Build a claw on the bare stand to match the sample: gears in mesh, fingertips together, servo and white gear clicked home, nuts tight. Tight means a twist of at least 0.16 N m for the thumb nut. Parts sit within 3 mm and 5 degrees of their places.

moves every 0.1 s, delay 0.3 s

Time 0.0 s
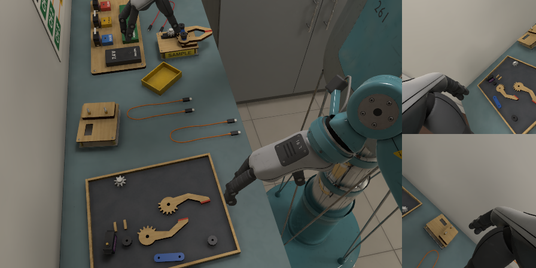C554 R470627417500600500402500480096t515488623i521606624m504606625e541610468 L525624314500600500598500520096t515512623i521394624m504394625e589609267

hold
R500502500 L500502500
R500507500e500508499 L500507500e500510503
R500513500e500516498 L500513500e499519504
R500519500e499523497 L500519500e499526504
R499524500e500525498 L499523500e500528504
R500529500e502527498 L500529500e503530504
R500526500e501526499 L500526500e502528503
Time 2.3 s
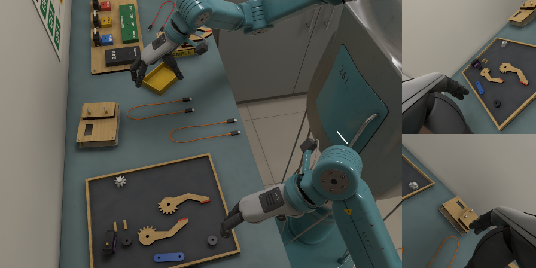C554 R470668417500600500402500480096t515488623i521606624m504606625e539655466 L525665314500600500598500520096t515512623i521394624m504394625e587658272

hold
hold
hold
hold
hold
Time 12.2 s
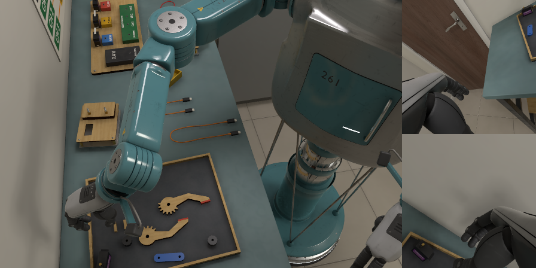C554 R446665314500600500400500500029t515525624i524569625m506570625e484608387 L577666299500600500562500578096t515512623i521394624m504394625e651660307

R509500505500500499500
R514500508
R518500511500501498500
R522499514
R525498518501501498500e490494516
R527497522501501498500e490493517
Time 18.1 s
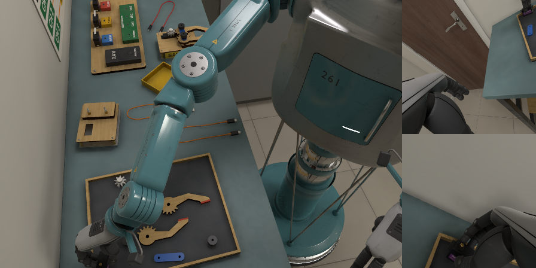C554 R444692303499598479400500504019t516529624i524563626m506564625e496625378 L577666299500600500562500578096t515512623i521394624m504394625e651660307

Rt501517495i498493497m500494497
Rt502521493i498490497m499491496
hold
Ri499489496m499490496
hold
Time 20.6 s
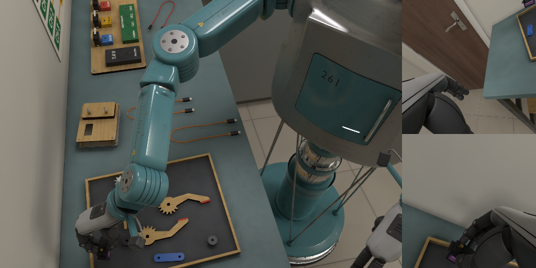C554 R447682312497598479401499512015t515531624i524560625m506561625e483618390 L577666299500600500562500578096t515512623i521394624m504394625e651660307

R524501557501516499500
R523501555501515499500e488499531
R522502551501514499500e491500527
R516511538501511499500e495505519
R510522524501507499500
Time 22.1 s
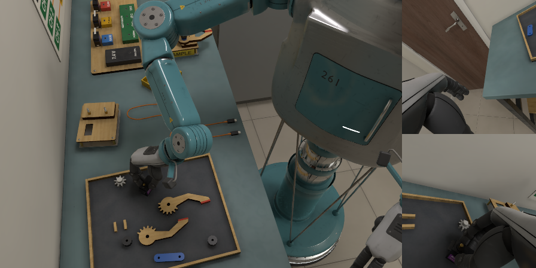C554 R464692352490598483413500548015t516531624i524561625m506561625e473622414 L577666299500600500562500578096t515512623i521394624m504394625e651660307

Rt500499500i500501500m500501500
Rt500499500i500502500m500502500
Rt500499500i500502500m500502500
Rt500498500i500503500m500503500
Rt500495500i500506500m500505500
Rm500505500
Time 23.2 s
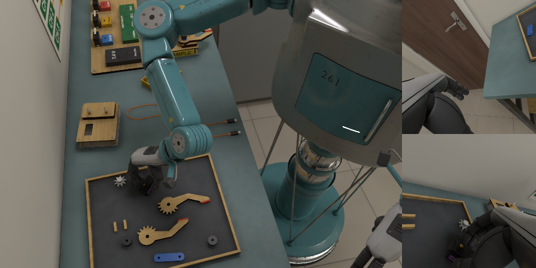C554 R464692352490598482412500548030t515524624i524569625m506569625e473622414 L577666299500600500562500578096t515512623i521394624m504394625e651660307

R499487498507500496500
R499484498511500494500
R499483498512500493500
R500487498510494495500
R500493499505482498500e497490504
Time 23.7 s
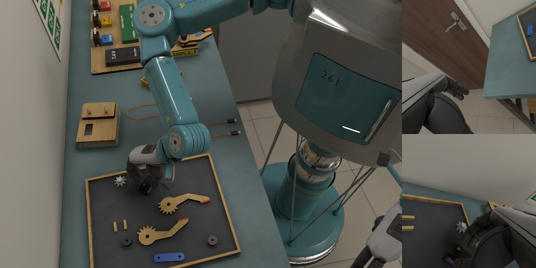C554 R464687351495599491412500548030t515525624i524570625m506569625e474620411 L577666299500600500562500578096t515512623i521394624m504394625e651660307

R500499500502468500500e492488520
R499500501500456500500
R500500501500448500500
R500499500500446500500e492489548
R501500500500445499500
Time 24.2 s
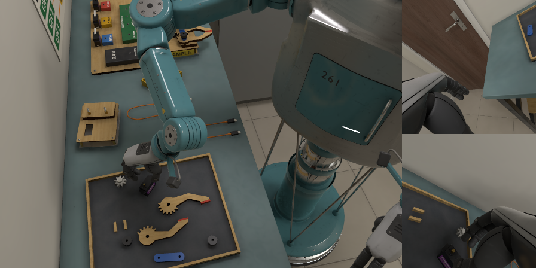C554 R464684351500600500400500509030t515525624i524570625m506569625e471614417 L578666299500600500562500578096t515512623i521394624m504394625e651660307

R501500500499445499500
R500500501499449499500e500489535
R500500501499454499500
R499500500499458499500e501486512
R499499499499464500500
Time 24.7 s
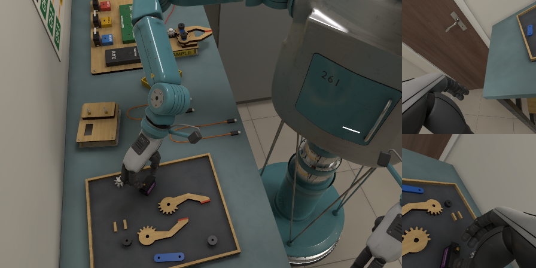C554 R464684351500600501436501423030t515525624i524570625m506569625e469610438 L577666299500600500562500578096t515512623i521394624m504394625e651660307

R499498499499469500500
R499500500500472500500
R498500499500473500500e500507498
R499500500500470500500e500519497
R500500500500466500500e501526495
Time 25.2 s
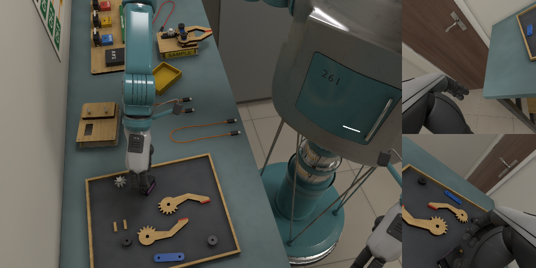C554 R464684351500600500494500400030t515525624i524570625m506569625e469604440 L578666299500600500562500578096t515512623i521394624m504394625e651660307

R501500500500463500500
R501500500500457499500
R500500499500451499500
R500500499499454500500
R501500499500463500500
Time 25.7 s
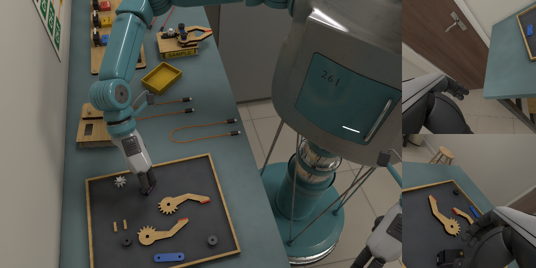C554 R464684352500600501554500416030t515525624i524570625m506569625e470615434 L577665299500600500562500578096t515512623i521394624m504394625e651660307

R501500500500478500500
R500500500
R499500501500498501500
hold
hold
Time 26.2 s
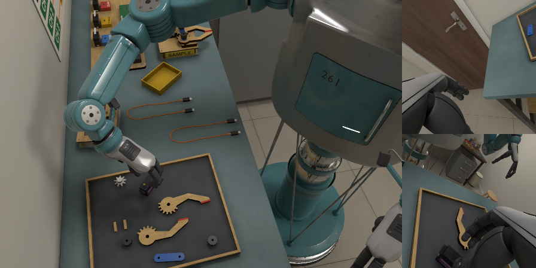C554 R464684351501600500590499456030t515525624i524570625m506569625e471618419 L577666299500600500562500578096t515512623i521394624m504394625e651660307

R500504499501503501500
R500508499501504501500
R500511500501503501500
R500512500
R500512500
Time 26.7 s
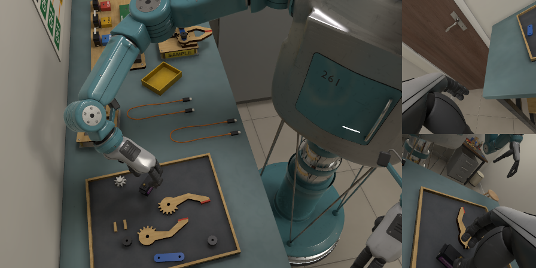C554 R464685351500600501589500453030t515525624i524570625m506569625e471619419 L577666299500600500562500578096t515512623i521394624m504394625e651660307

R500512500
R500509500
R500507500
hold
hold
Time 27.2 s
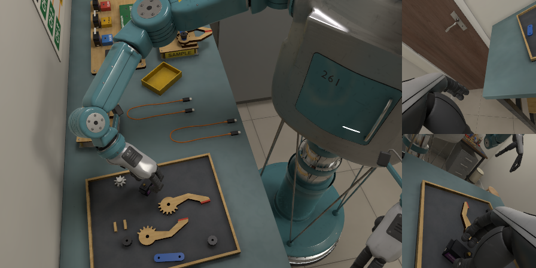C554 R464691351499600501588501452030t515525624i524570625m506569625e472622418 L577666299500600500562500578096t515512623i521394624m504394625e651660307

R500500500
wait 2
Rt500506500i500495500m500495500
hold
Rt500505500i500495500m500495500
Rt500504500i500495500m500495500
Rt500504500i500495500m500495500
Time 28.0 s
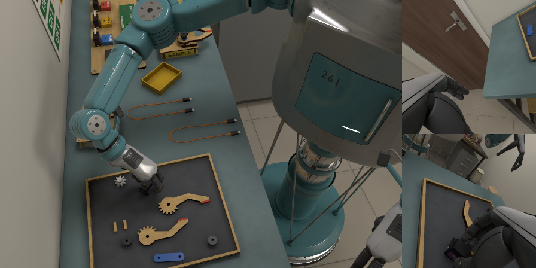C554 R464692351499600501588501452022t515529624i524566625m506565625e472622418 L577666299500600500562500578096t515512623i521394624m504394625e651660307

Rt500499500i500497500m500501500
Rt501508498i499497499m500497499
Rt501516495i499494498m500493497
Rt502522492i499491496m499490495
Rm499491496
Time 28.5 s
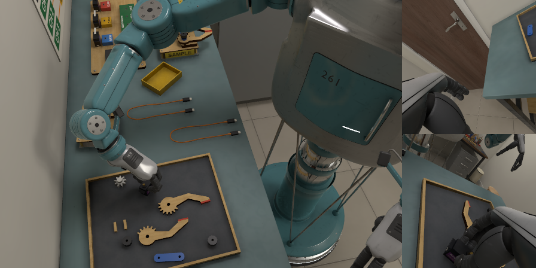C554 R464692351499600501588501452017t515530625i524562626m506563625e472622418 L577666299500600500562500578096t515512623i521394624m504394625e651660307

Rt502521493i498489497m499490496
Rt502520493i498489497
R500499500
R500497500
R500494500
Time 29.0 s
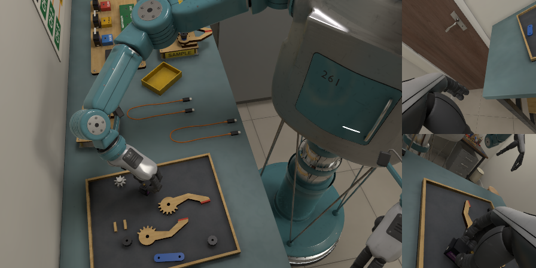C554 R464692351499600501588501452015t515532624i524562626m506562625e472622418 L577666299500600500562500578096t515512623i521394624m504394625e651660307

R500492500
R500491500
R500490500
R500489500
R500489500
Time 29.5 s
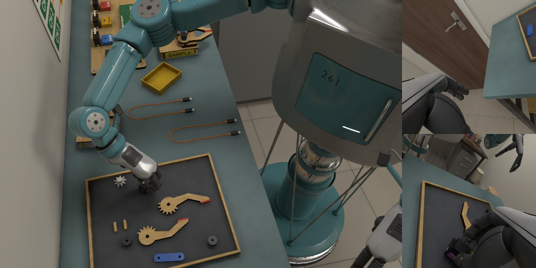C554 R464689351499600501588501452015t515532624i524562626m506562625e472621419 L577666299500600500562500578096t515512623i521394624m504394625e651660307

R500491500
hold
hold
hold
R500490500e498492502
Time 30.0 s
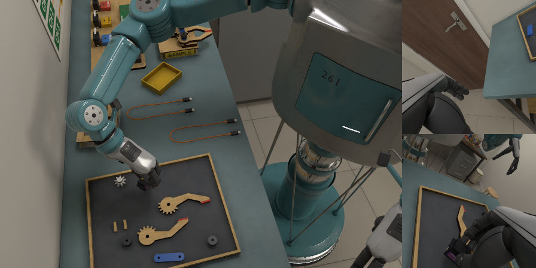C554 R464685351499600501588501452015t515532624i524562626m506562625e471619420 L577666299500600500562500578096t515512623i521394624m504394625e651660307

R500478500500501500500e497486505
R498466502500504500500e496483511
R495461505500508500500e496482517
R489470510500517500500
R485483514500525499500
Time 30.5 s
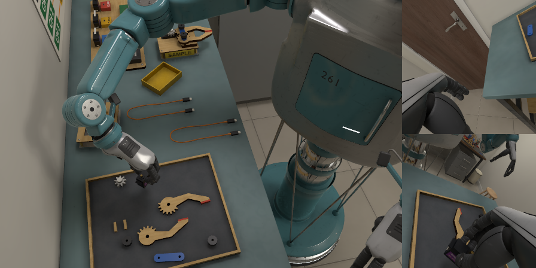C554 R464677351499600501587501450015t515532624i524562626m506562625e470614422 L577665299500600500562500578096t515512623i521394624m504394625e651660307

R483493517500529499500
R482497517499529500500
R482499517499529500500
R482500517499530499500
R482500517500530499500
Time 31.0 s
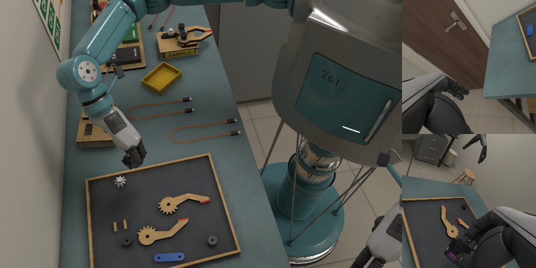C554 R456668359500600501559501419015t515532624i524562626m506562625e469610439 L577666299500600500562500578096t515512623i521394624m504394625e651660307

R482500517500530500500e506493528
R482500517500530500500e507492527
R482500517499530500500
R482500517499529500500
R482499517500529500500
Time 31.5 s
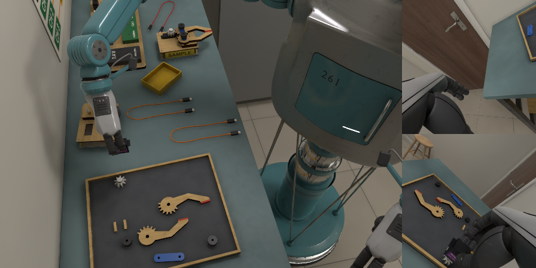C554 R447668367501600500508500400015t515532624i524562626m506562625e472607454 L577666299500600500562500578096t515512623i521394624m504394625e651660307

R482500517500530500500
R482500517500530500500
R483500517500530500500
R482500517500530500500
R482500517499531500500
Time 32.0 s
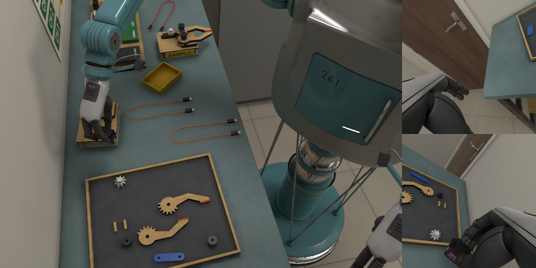C554 R437668376500600499456500410015t515532624i524562626m506562625e476607464 L577666299500600500562500578096t515512623i521394624m504394625e651660307

R482500517500530501500
R482500517500530501500
R482499517500530500500t501520493i498489496
R482500516500530500500
R482503516500529501500
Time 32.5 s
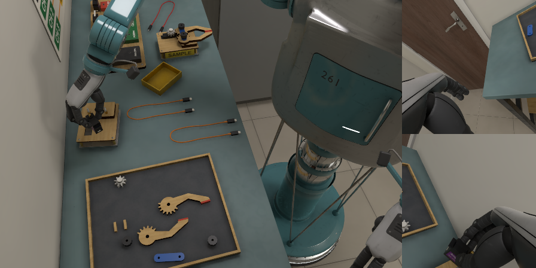C554 R428668385499600499416499445015t515532624i524562626m506562625e477607466 L577666299500600500562500578096t515512623i521394624m504394625e651660307

R485515514500525501500
R489528511500519500500e495504488
R494534505500511500500e495504487
R498531502
R500519501
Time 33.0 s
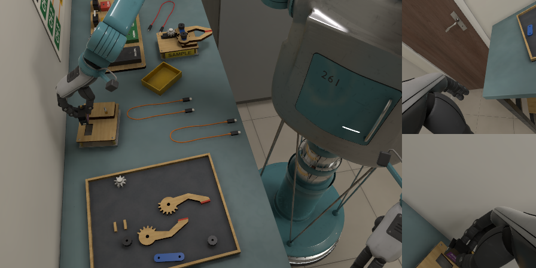C554 R420674393499600499401499489015t515532624i523562625m506562625e475608462 L577666299500600500562500578096t515512623i521394624m504394625e651660307

R500507500
hold
hold
hold
R502500501497500503500
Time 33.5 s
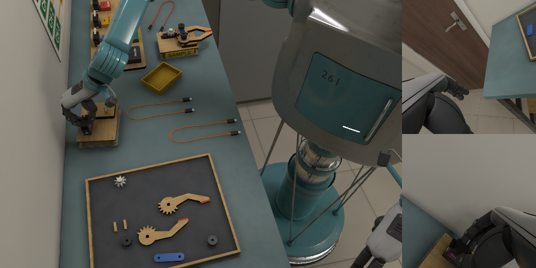C554 R419682394498600499400498493015t515532624i523562625m506562625e474610459 L577666299500600500562500578096t515512623i521394624m504394625e651660307

R502500502494501505500
R503500504493501506500
R502500503493501506500
R502502502
R501503501498500501500
R501503501
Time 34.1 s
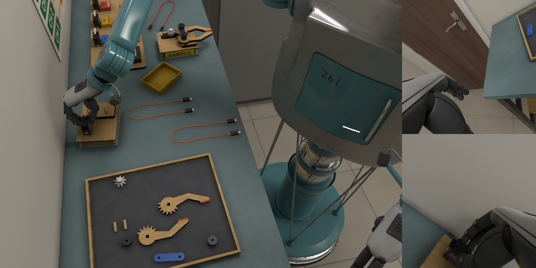C554 R420682394491599491401491494015t515532624i523562625m506562625e476610463 L577666299500600500562500578096t515512623i521394624m504394625e651660307

R501502501
R500502500502500498500
R499502499505500496500
R498504497507500495500
R497506497507500494500
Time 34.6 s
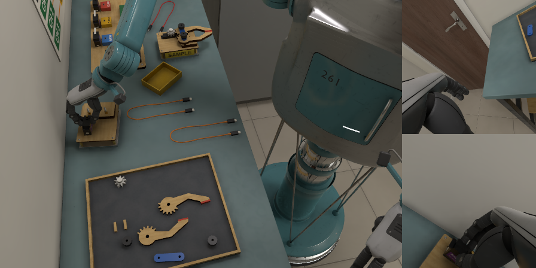C554 R420684395489599489401489495015t515532624i523562625m506562625e476610464 L577666299500600500562500578096t515512623i521394624m504394625e651660307

R498506497
R499506498502500498500
R500506499
R500506500501500499500
R500506500501500499500
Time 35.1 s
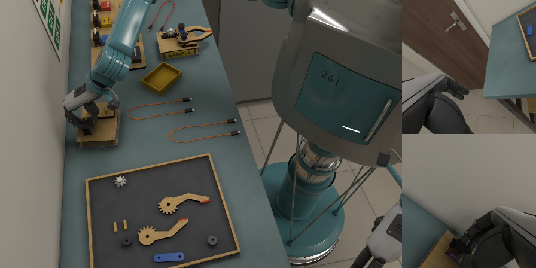C554 R419686394497600498400497494015t515532624i523562625m506562625e474611458 L577666299500600500562500578096t515512623i521394624m504394625e651660307

R500506499
R500504499
hold
R500500500
hold
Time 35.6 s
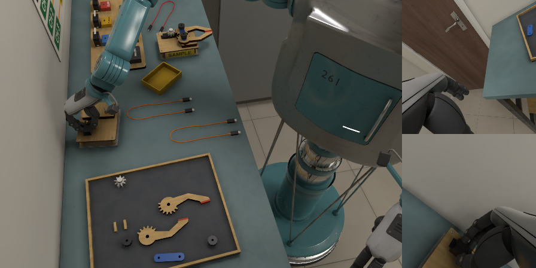C554 R419689394499600499400499494015t514532624i523562625m506562625e473612457 L577666299500600500562500578096t515512623i521394624m504394625e651660307

hold
Rt501510497i499494498m500495498
Rt499500500i500499500m500499500
Rt500499500i500501500m500501500
Rt500499500i500502500m500502500
Rt500499500i500502500m500502500
Rt500499500i500502500m500502500
hold
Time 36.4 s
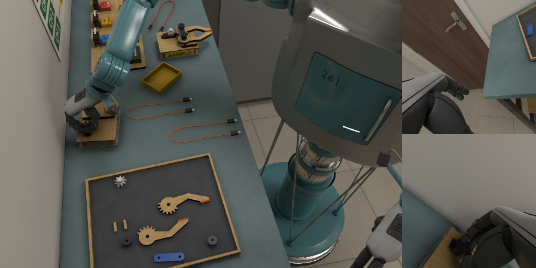C554 R419689394499600499400499494018t514530624i523563626m506563626e473612457 L577666299500600500562500578096t515512623i521394624m504394625e651660307

Rt500499500
R500499500t501499500
R500497500t501499500
R500495500
R500493500
R500494500
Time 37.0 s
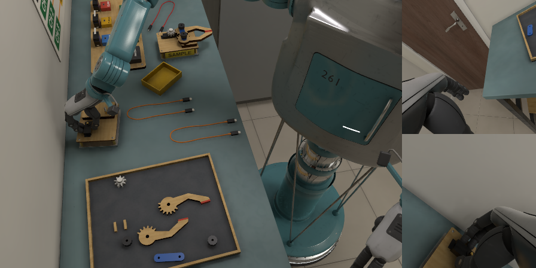C554 R419689393499600499400499494022t515529624i523565626m506566626e473612457 L577666299500600500562500578096t515512623i521394624m504394625e651660307

hold
R500499500
hold
hold
R500500498t500503500i501497500m500497500
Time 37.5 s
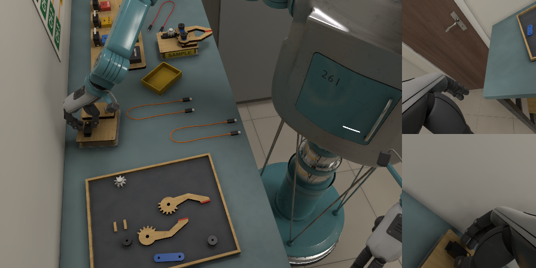C554 R419687394499600499400499494022t515528624i523565626m506566626e473611457 L577666299500600500562500578096t515512623i521394624m504394625e651660307

R500500497501500499500t500505500i501494500m500495500
R500500496t500505500i500494500m500495500
R500500497t500505500i500494500m500494500
R500500497t500504500i500494500m500494500
R500500497500499499500t500504500i500494500m500494500
R500503498t500505500i500493500m500494500
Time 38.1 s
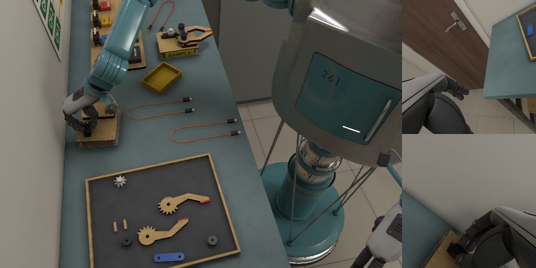C554 R419687392500600500400500494011t515534624i524559626m506560626e473611456 L577666299500600500562500578096t515512623i521394624m504394625e651660307

R500505499500500500500t500505500m500495500
R500507500t500505500
R501510500t500502499i499498499m500498499
R502513501t501506498i499497499m500497499
R501515501t501510497i498495498m500495498
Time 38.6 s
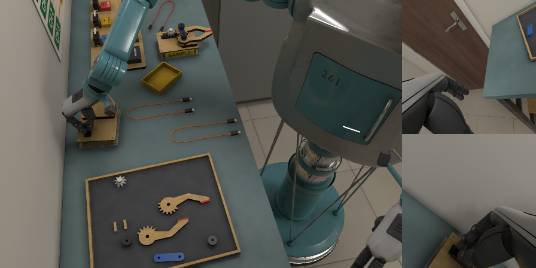C554 R419687391499600500400499494000t515540625i524551626m506551625e473612455 L578666299500600500562500578096t515512623i521394624m504394625e651660307

Rt502511497m500495498
hold
R500510502
R500504502
R500497502t502508497
